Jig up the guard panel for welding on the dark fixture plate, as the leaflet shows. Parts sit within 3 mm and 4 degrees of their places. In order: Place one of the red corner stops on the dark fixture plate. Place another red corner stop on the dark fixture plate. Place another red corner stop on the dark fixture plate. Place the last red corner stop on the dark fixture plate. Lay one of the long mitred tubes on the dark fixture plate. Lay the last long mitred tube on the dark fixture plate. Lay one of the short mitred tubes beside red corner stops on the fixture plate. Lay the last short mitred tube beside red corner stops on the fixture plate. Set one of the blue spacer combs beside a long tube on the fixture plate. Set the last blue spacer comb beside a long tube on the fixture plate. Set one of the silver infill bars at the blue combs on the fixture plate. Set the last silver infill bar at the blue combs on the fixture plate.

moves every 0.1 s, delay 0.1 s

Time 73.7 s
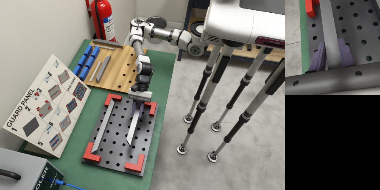C554 R493720372483566427403500523025e493692507

R514515464499500500500
R508520479
R502518493
R499511500
hold
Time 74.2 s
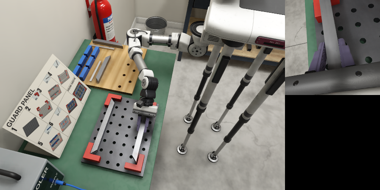C554 R498729359483566426403501523025e488696491

hold
hold
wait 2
R500500501
R500503501500500501500
R500504501
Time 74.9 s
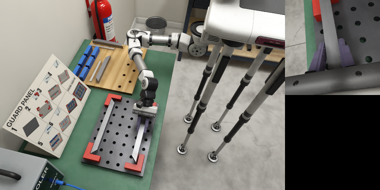C554 R498730359483566427403500523025e488697491

R501504501
R501504501
R500504501
R500504500
R500504500
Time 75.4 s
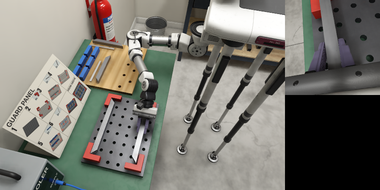C554 R498733360483566427403500523025e488699491

R501503500
R502503501
R502504501
R501504500
R501504500
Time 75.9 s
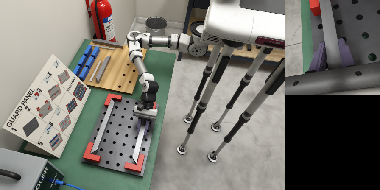C554 R498736359483566427403500523025e489701491

R502504500
R502504500
R501503500
R501502501
R501500501
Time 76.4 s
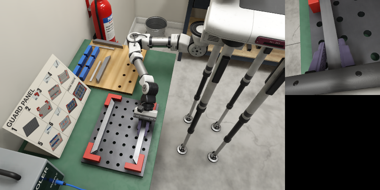C554 R499739359483566427403500522025e489703490

hold
hold
R501500500500500500514
R501500500500500500512
hold
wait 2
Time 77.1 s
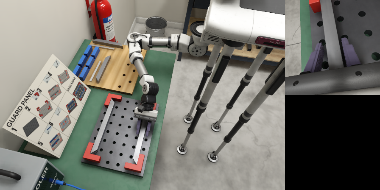C554 R499739359483565426403500522037e489703491

hold
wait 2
R500492501
R500482503
R500468507
R499460513500501500500e501472512
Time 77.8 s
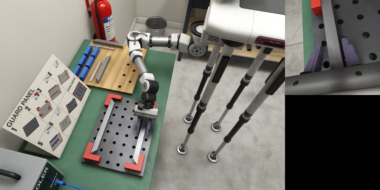C554 R499734360483566426403500522037e489701491

R494463525500502500500
R490472537500504500500
R485485546500507500500
R483495551500509500500
R481499552500512499500
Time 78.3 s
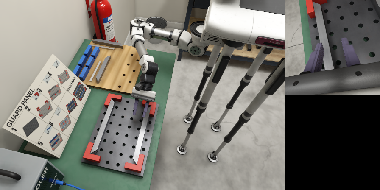C554 R494719378477565428405499530037e493691507

R480500552500515499500
R478500552500517500500
R475500551500518500500
R471500550501518500500
R470501549501517500500e527499530
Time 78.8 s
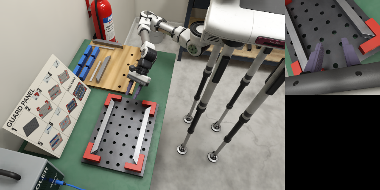C554 R483719406458565437417500556037e506694531

R471501549501517500500e528497530
R472500550500517500500
R475500551500517500500
R477501553500517500500
R480500554500517500500
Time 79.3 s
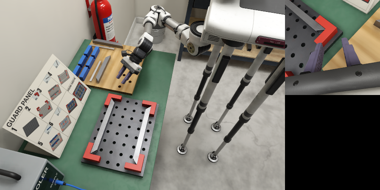C554 R468719433440566454439500579037e522694546

R483500555501517499500
R486500555501517499500
R488500556500517500500
R491500557500518500500e534500516
R494500557500519500500
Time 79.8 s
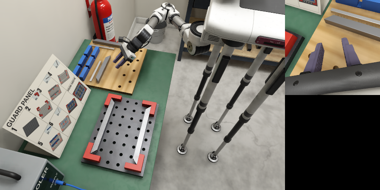C554 R460719463430566474466501594037e540696557

R495500556501519500500
R494500556501519500500
R490501556500519500500
R487501555500518499500e516497504
R485501554500517499500e514496504
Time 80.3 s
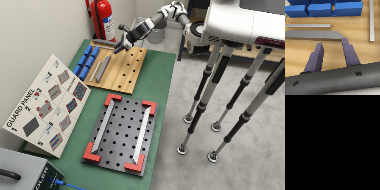C554 R456720493425566500500501600037e555697562

R484500554500515500500
R483501554501513500500
R483504552501510500500
R483512545500507500500
R484520536500504500500
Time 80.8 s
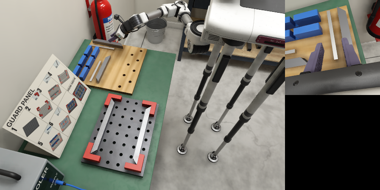C554 R447721521428567518524500597037e561696563

R488523521
R493519509
R497511502
hold
hold
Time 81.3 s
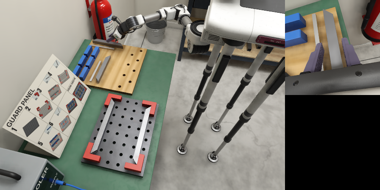C554 R442729530428567519526501597037e562702563

hold
R498505500
R495510500
R493515500500499501500
R493517501
R495516501
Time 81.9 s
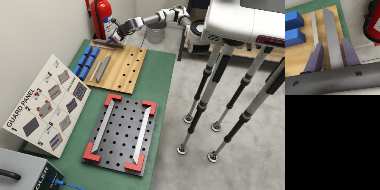C554 R440734530427566518525501597037e561705563

R496512501
R498507500
hold
R500500500
R500500500500500500463
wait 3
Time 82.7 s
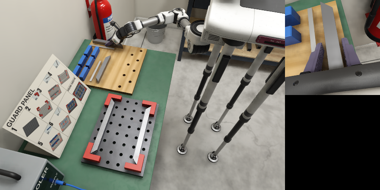C554 R438739530427566519525501597037e560708562

hold
hold
hold
hold
R500491500
R500480500500500500500
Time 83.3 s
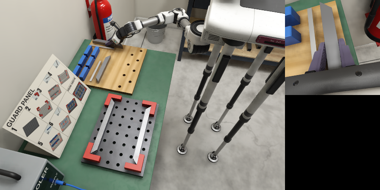C554 R438738530427566519526501597025e560708562

R500465497
R502457490
R504463474e486475499
R505476458
R506488448
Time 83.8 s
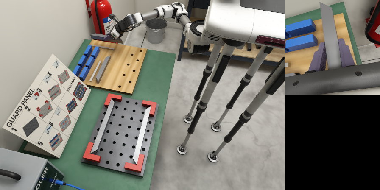C554 R440722522428566519526501597025e557699562

R507495446
R507499445
R507499445
R507499445
R507499445
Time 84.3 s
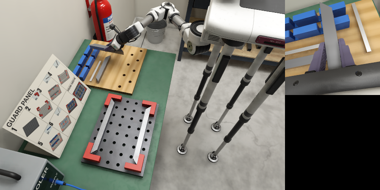C554 R443720493427566519526501597025e539695556

R508499445
R508499445500499500500
R507499445
R507499445e459488461
R507499445e463474460
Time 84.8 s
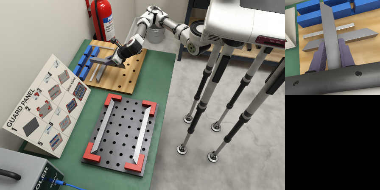C554 R447720464427566518525501597025e517692541

R508498445e467464456
R508498445500499500500e470469452
R507499445e473474448
R507499445e477476447
R508499445e480483445
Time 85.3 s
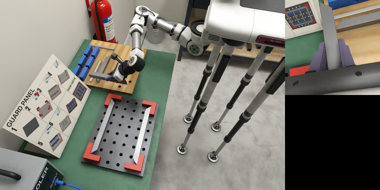C554 R451720434428567518525501597025e499678517

R508499445500499501500e485481444
R508498445e489483444
R508498445500499500500
R508499445
R507499445
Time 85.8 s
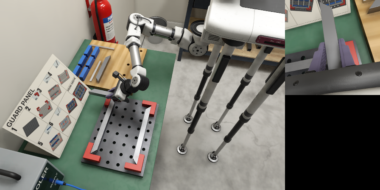C554 R455720404428567517524501597025e491670487

R508499446
R508499446
R508500445
R508500445500499501500
R508499445
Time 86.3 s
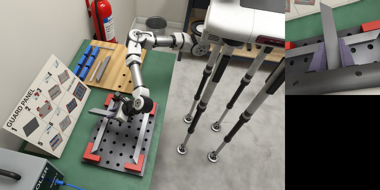C554 R459720375428567517524501597025e491673457

R508499446
R508499446
R507499446
R507500446
R506508451
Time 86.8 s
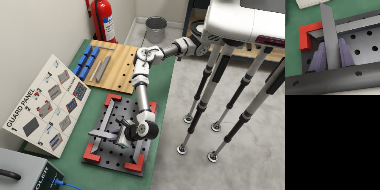C554 R462720345427567517524501597025e501677429

R505516461
R503519477
R501518492
R499511500500499500500
hold
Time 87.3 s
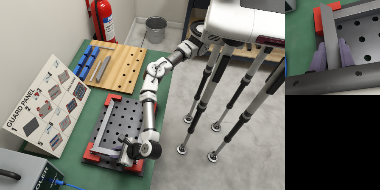C554 R465729331427567516523501597025e513684412

hold
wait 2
R500499500
R500501499
R499503498
R499504499499500501500
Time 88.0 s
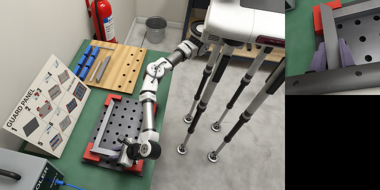C554 R464730331427567516523501597025e512685412

R500503500
R501503499
R501502498
R500503498
R500504499500500500500
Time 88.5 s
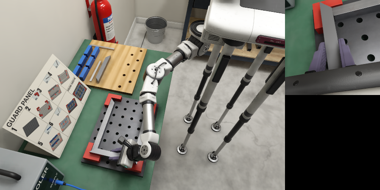C554 R464732331427566515522502597025e513686412

R500505499
R500504499
R501504499
R501504499
R500505499
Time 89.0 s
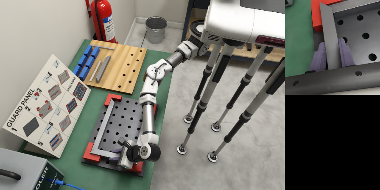C554 R464734331427567516522502597025e513687411

R500504499
R500504499
R500504499
R500505499
R501505499
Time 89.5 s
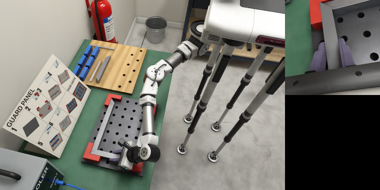C554 R464737331427567515522502597025e513689411

hold
hold
hold
R500499500
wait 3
R500500500500500500515
R500500500500500500512
hold
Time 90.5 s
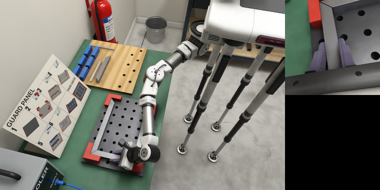C554 R464738331427567515522502597025e513690411

hold
hold
hold
hold
hold
R502492499
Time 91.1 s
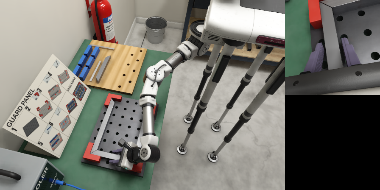C554 R464738331427567515522502597037e513690411

R503481499
R505467500500500500503
R505459505500501500500
R501463521500504500500
R495473538500507500500
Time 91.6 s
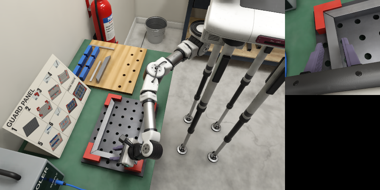C554 R466726331427567516523502597037e512683412

R489486550500511500496e477481534
R487495555500514499500e481477533
R488500554500517499500e486480528
R489500552500519499506e490483523
R489501551501520499500e493484521
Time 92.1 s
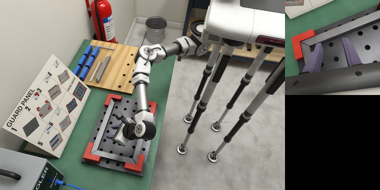C554 R461718356432567530542502591036e502672429

R489500551500520499500
R489500551500520499500e492489523
R489501550500520499500e494488522
R489500549500520500500
R490500549500519500500
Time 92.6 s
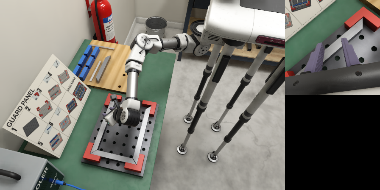C554 R455719383448568551571502570036e498665441

R490500549500519499500e494493525
R489500549500519499500e497489524
R489499549500520500500e496493525
R490500549500520500500e495497527
R490500549500519499500
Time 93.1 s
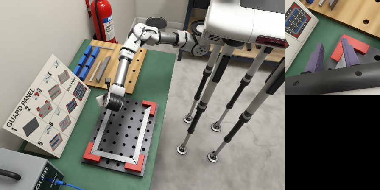C554 R450719409470569566591502540036e495661455

R490500549500519499500
R490500549499519500500
R490500549499519500500
R490500549500519500500
R490500549500518500500
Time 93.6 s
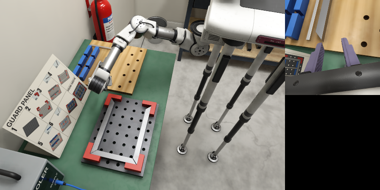C554 R444719436495570571600501506036e493661470

R489500551500516500500e502496523
R489502552500513500500
R491511547500509500500
R493520540500506500500
R497523526500503500500
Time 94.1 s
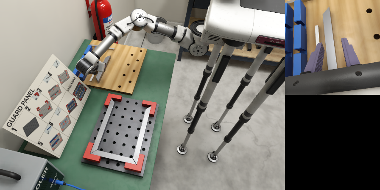C554 R439721463514570570598501479036e493661483

R499520514
R500511505
hold
hold
hold
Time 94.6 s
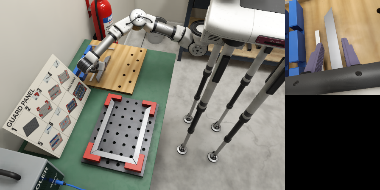C554 R438729470516570569597501476036e493664488

R500506501
R500512503
R500516505
R500517505
R501516505499500500500
R501513505
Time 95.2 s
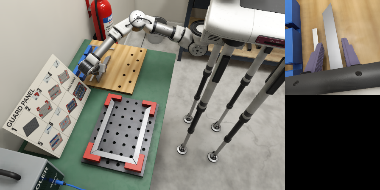C554 R438735472516570569597501476036e492667489

R501508503
hold
hold
R500499500500500500464
hold
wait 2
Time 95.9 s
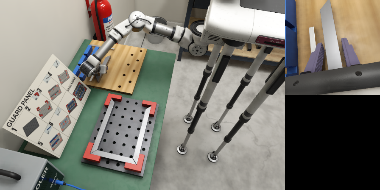C554 R438739473516571569597501476036e492668490

hold
hold
hold
hold
R500492500
R500482500
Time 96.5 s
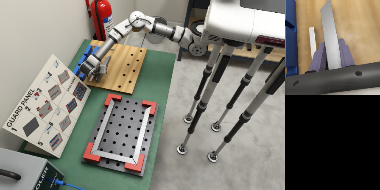C554 R438739473516571569597501476025e492668490

R501467498
R504458493501498500500
R511462481501492500500
R518475472500487500500
R519487470500484500500
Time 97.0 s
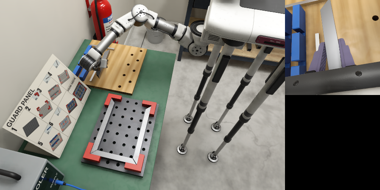C554 R442722468510570570599501484025e495659490

R517495474500482499500
R515499476500482499500
R514499476500482500500
R514499476500482500500
R515499476500482500500
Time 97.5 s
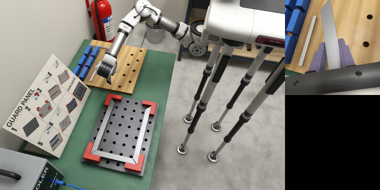C554 R450721454487570570598501518025e498651488

R515499476500482500500e501497500
R515499476500482500500e498504503
R514499476500482500500e499502501
R515499476500482500500e500499498
R515498475500481500500e499502499
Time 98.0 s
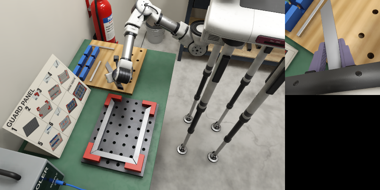C554 R458721441464570562587501550025e499650488

R515499475500481500500e496508500
R514499476500482500500e497505499
R515499476500482500500
R515499475500482500500
R515499475500482500500e497505497
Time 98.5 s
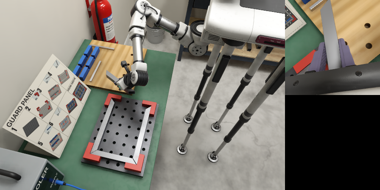C554 R466721428445570546564501577025e498651487

R515499476500482500500e494513499
R516500476500482500500e495509498
R517499473500481500500
R519500470500482500500
R521508468500486500500
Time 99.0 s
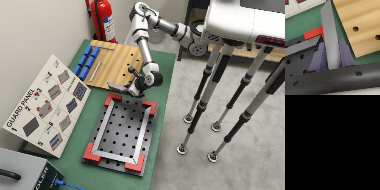C554 R475720414432570524534501594025e496654485

R520517470500490500500
R513520481
R505518493
R501511499
hold
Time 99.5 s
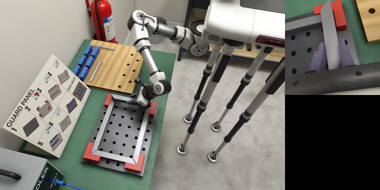C554 R481729404430570516523500597025e494658475

hold
hold
hold
R500499501500499500500
R500500501
R500502500
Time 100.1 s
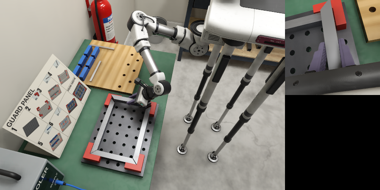C554 R481730404430570516522501597025e493659475

R500503500
R500502500501499501500
R500502500
R501503500
R501503501
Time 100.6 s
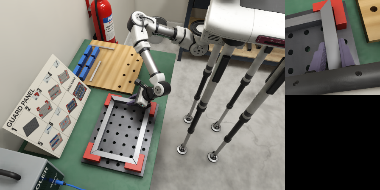C554 R481732404430569516521500598025e493660475

R501502502
R501503502
R500504502
R500504501
R500504501
